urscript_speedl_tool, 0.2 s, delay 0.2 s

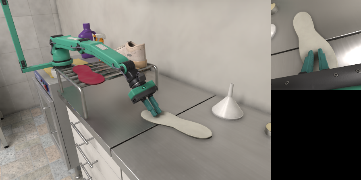R 62 403 652, 49 69 -52, -79 11 -60, 14. Camera 426, -2 42 91, 100 5 0

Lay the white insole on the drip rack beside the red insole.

speedl(in_tool([-0.014, 0.002, -0.009, 0.00, -0.11, 0.03]), a=5)
rq_move(223)
